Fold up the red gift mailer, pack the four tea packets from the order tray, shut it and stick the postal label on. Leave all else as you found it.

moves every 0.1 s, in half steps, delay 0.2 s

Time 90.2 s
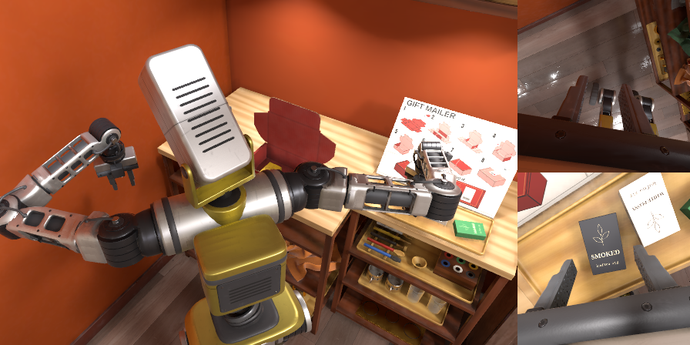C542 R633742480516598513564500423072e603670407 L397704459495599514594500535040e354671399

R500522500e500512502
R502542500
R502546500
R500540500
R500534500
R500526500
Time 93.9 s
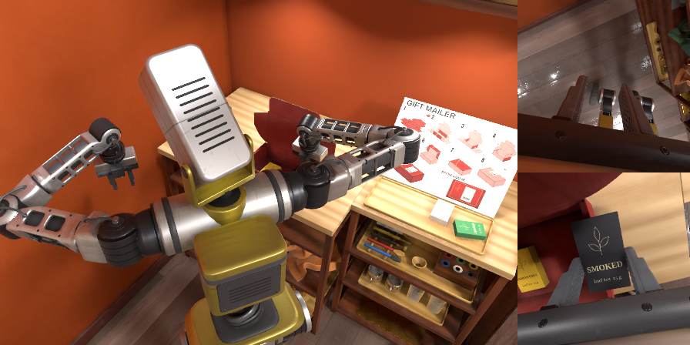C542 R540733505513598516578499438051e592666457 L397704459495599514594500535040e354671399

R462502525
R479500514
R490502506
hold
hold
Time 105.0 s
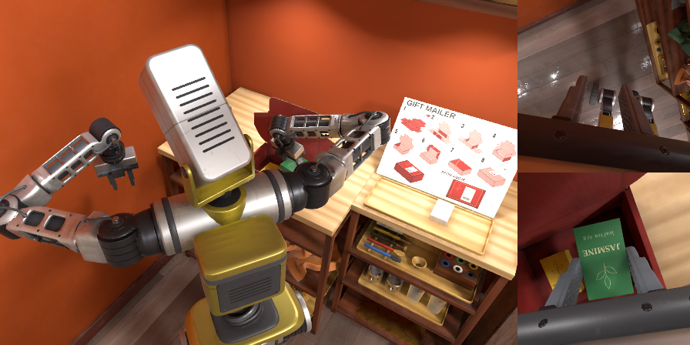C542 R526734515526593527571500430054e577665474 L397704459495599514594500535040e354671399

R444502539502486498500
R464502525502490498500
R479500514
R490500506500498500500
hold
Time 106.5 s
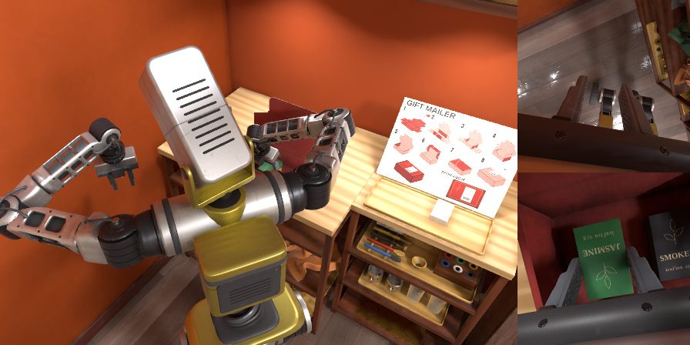C542 R508749528524591533581500442054e557672486 L397704459495599514594500535040e354671400

hold
hold
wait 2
R500454500
R505410497500500500510
R519414486
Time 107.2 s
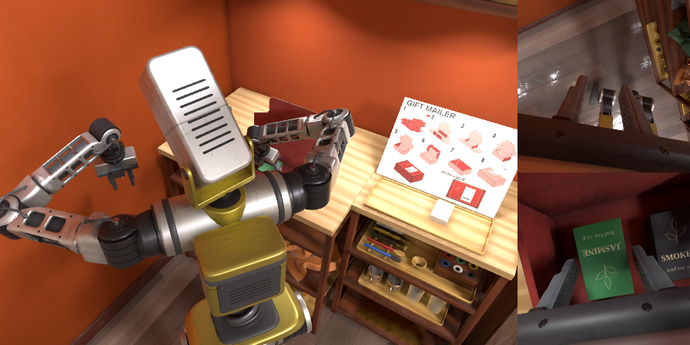C542 R508750528524591533581500442068e557672486 L397704459495599514594500535040e354671400

R541442472500502500500
R565470457
R582490444500504500500
R589502437
R589502439e579502427
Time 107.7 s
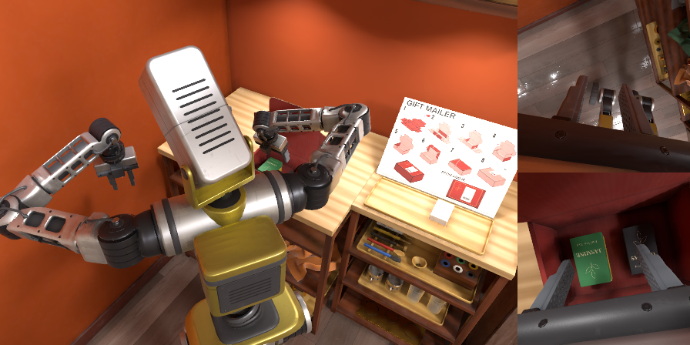C542 R516732522524591533581501441078e569665480 L396704459495599513594500535040e354671400

R587500439498504498500e575502420
R587500439e570508411
R591504446e567512398
R596504453500504500500
R598508462
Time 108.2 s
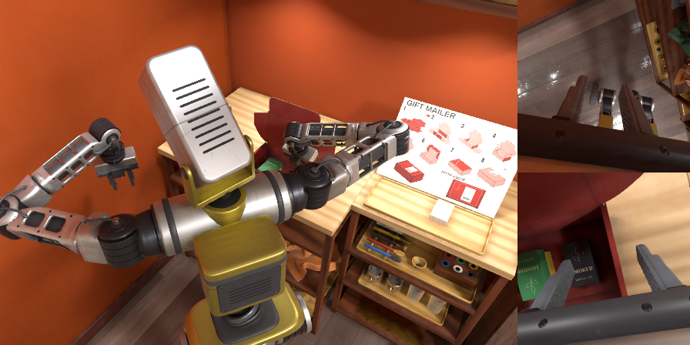C542 R541732505525591532579500439078e591666458 L396704459495599513594500535040e354671400

R601508469
R604508473500504500500
R604510473e513508392
R604510473e503510402
R604510475500502498500e498502416
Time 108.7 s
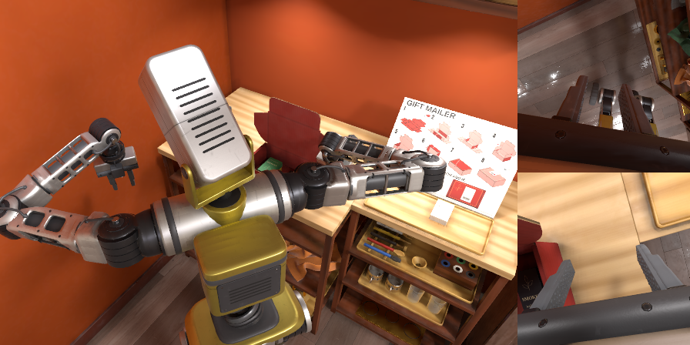C542 R568734495525591532577501437078e603669426 L397704459495599514594500535040e354671399

R604510473500504498500e493498427
R604508473e491498439
R604508475500504500500e491498449
R604510475e491500457
R604510473500502500500e492496470
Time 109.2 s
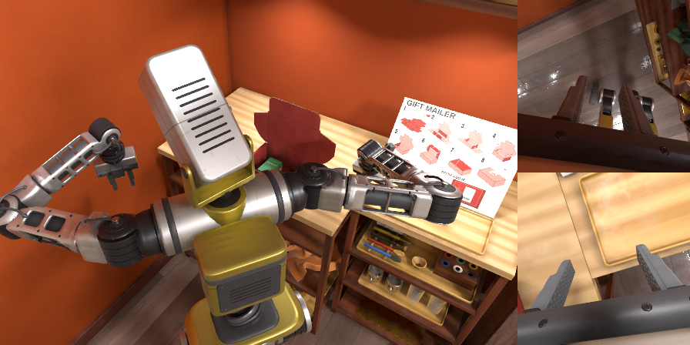C542 R597737487526591531576500435078e602669403 L397704459495599514594500535040e354671399

R604508473500502500500e494498480
R604508473500504498500e496502489
R604510473e497506493
R604510475500502500500e501508504
R599508476500502500500e502506509
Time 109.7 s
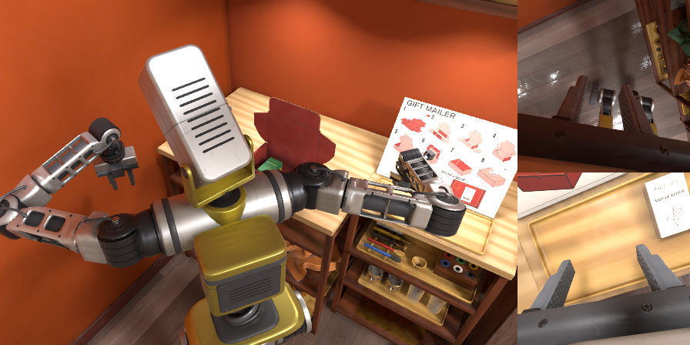C542 R626739480527591530574500433078e600669395 L397704459495599514594500535040e354671399

R584506479500502498500e503512513
R567504482500502498500
R546504487
R526502493
R511500498
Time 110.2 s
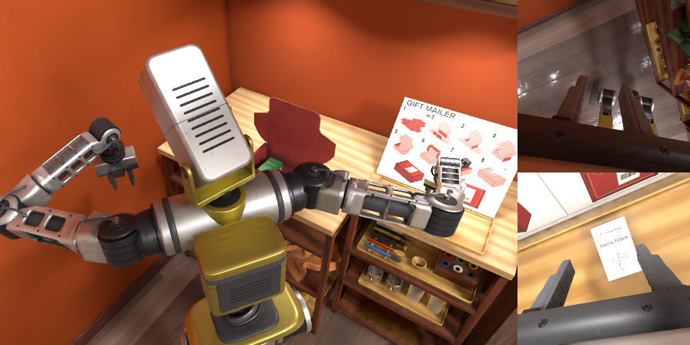C542 R649741474528591530573501431078e601672397 L397704459495599514594500535040e354671399

hold
hold
R500522500500502500500
R498544500
R498546500
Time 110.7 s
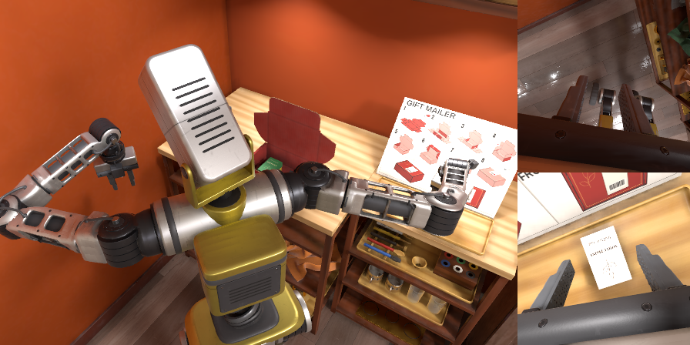C542 R654742473528591530573500431078e601672398 L397704459495599514594500535040e354671399

R498538500e500518508
R500532500500502500500e500518508
R500528500e500514508
R500516500
hold
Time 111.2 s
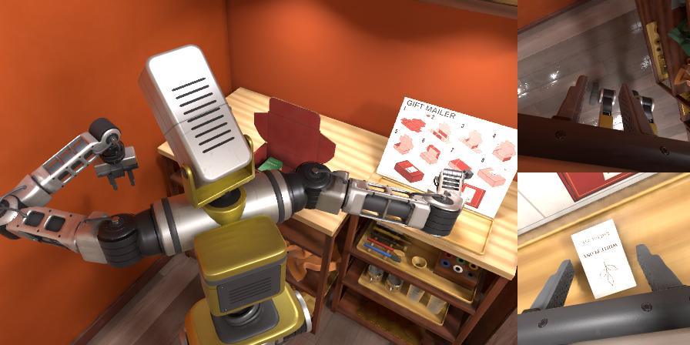C542 R654753473528591529572500430078e601676401 L397704459495599514594500535040e354671399

hold
R500500500500500500470
hold
hold
hold
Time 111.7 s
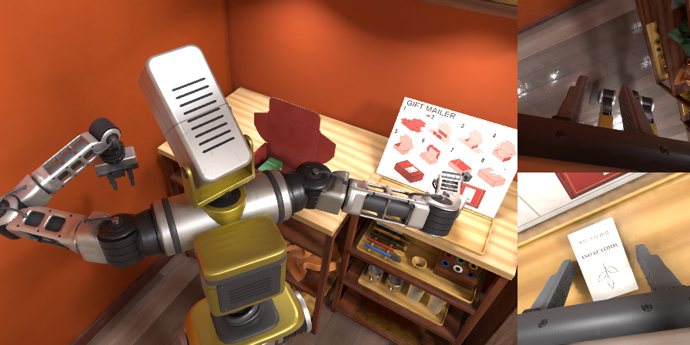C542 R654755473528591529572500430063e601677401 L397704459495599514594500535040e354671399

hold
R500500500500500500493
R500500500500500500504
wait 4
R498464500
R489434502
R461440508500498500500e497472475
R433462518e496482479
R413478524500496500500e497484485
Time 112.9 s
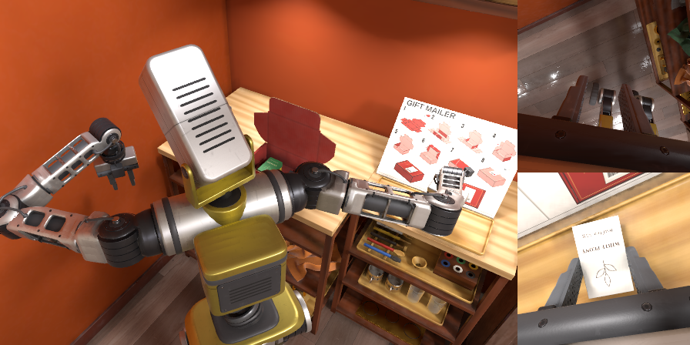C542 R653747473529591529571500430054e601673399 L397704459495599514594500535040e354671400

R400486526e498488491
R398490525500496502500e499490494
R398490527e502494502
R398492527500496500500e503500513
R398490527500496500500e506498522
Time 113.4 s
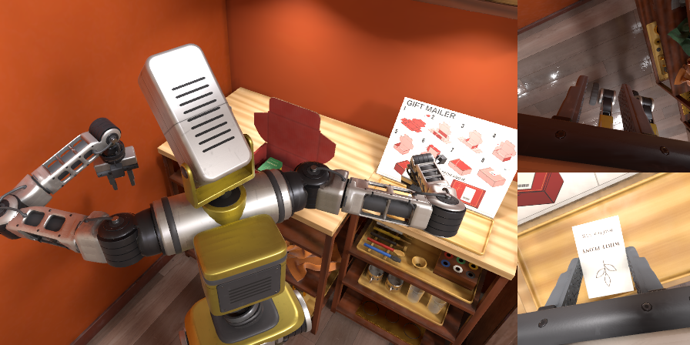C542 R632741478528591530573500432054e600669395 L397704459495599514594500535040e354671400

R398490525e508500530
R398490525500496502500e508502539
R398490525e508504547
R398490527500496500500e508508559
R398490525e508504567
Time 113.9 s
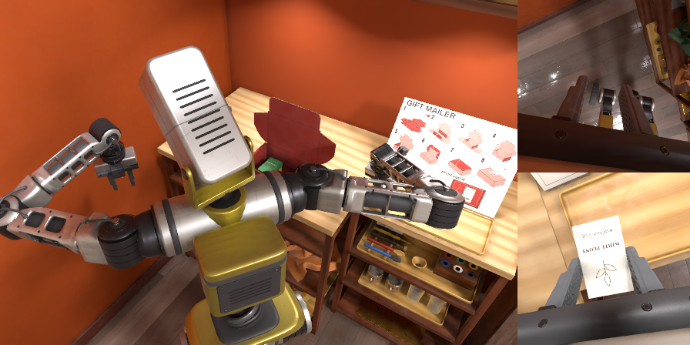C542 R601738486527591531576500435054e602669401 L397704459495599513594500535040e354671400

R398490525500496500500e503502580
R398490525
R398488527500496502500
R398490527
R400490528500498500500
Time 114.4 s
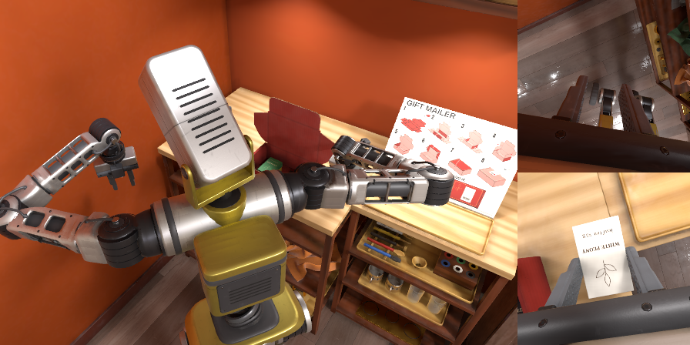C542 R573735493526591532578500437054e603670422 L397704459495599514594500535040e354671400

R401494532500496500500
R406498539
R410502548500496502500
R412504555e434486596 Le500498500
R426506549500496500500e438488579
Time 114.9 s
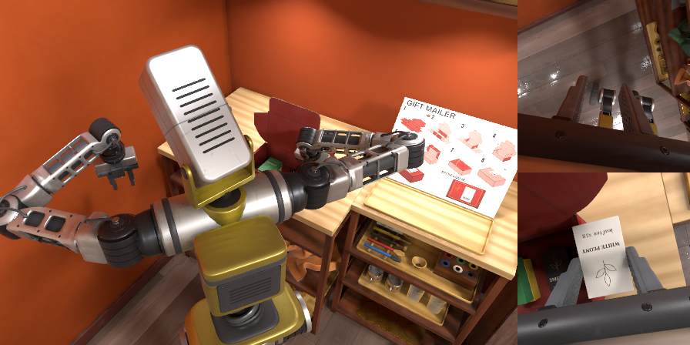C542 R545733502525591532579500439054e594667453 L397704459495599514594500535040e354671400

R443504539e447492556
R462504525
R478500516
hold
hold
